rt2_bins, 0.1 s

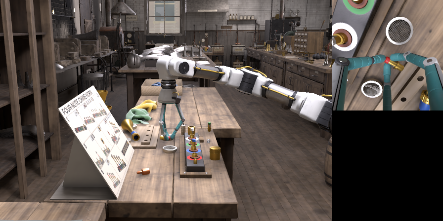R 708 -400 43, 0 0 -100, 99 -12 0, 10, tips 0 -11 198, 11 6 199, -9 4 199. Base. Camera 818 1033 471, -7 -97 -22, -100 7 -1

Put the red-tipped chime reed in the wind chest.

0 128 128 130 128 128 128 255 128 128 128 128 128 128 128 128 128 128 128 128
